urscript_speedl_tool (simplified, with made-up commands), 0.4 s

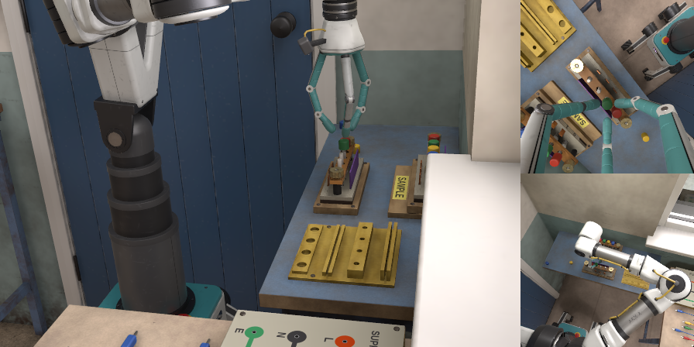R 124 447 1187, 1 100 0, -11 0 99, 27, tips 0 -20 200, 17 10 200, -17 10 200. Base. Camera 569, -3 41 91, 100 7 0

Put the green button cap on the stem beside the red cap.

speedl(in_tool([0.001, 0.000, 0.002, 0.00, -0.01, -0.01]), a=5)
rq_move(216)
set_thumb([0.000, 0.000, 0.000])
set_index([0.000, 0.000, 0.000])
set_middle([0.000, 0.000, 0.000])
set_base([0.000, 0.000, 0.000])
